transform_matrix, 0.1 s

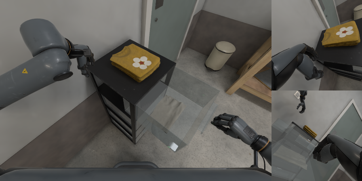R 328 -371 846, 54 39 -75, 59 45 67, 0, tips 16 42 123, 24 53 125, 6 52 124, -13 52 121. L 488 195 1041, 0 -1 -100, -100 0 0, 47, tips 17 -15 124, 26 -78 124, 6 -79 125, -15 -78 121. Base. Head 0 55. Camera 122 0 1404, 57 0 -82, 0 -100 0
right matrix: -0.600 0.591 0.539 0.328 0.800 0.454 0.393 -0.371 -0.012 0.666 -0.745 0.846; gripper: 0.000; thumb: 0.016 0.042 0.123; index: 0.024 0.053 0.125; middle: 0.006 0.052 0.124; ring: -0.013 0.052 0.121
left matrix: 0.004 -1.000 -0.004 0.488 -1.000 -0.004 -0.014 0.195 0.014 0.004 -1.000 1.041; gripper: 0.047; thumb: 0.017 -0.015 0.124; index: 0.026 -0.078 0.124; middle: 0.006 -0.079 0.125; ring: -0.015 -0.078 0.121
base: 0.000 0.000 0.000
head: 0.001 0.959

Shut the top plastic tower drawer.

right matrix: -0.600 0.592 0.539 0.332 0.800 0.454 0.393 -0.367 -0.012 0.667 -0.745 0.846; thumb: 0.017 0.045 0.122; index: 0.024 0.049 0.124; middle: 0.006 0.051 0.124; ring: -0.014 0.052 0.121
left middle: 0.006 -0.079 0.124
head: 0.003 0.959
